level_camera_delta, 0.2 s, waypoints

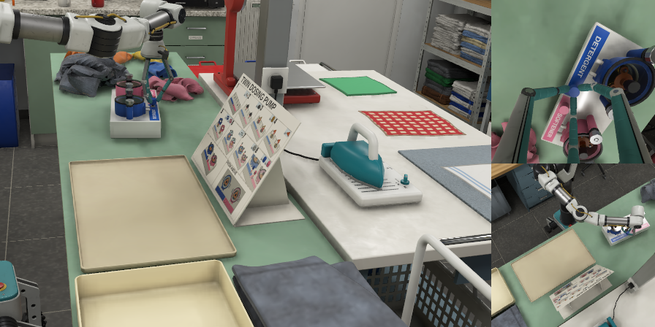R -269 661 2005, 0 100 0, -100 0 -9, 19, tips 0 -14 199, 15 9 199, -13 8 199. Base. Camera 752, 3 40 92, 100 -7 0

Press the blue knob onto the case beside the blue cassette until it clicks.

R500516500500500500484t500515495i480487492m518488492 B500499500
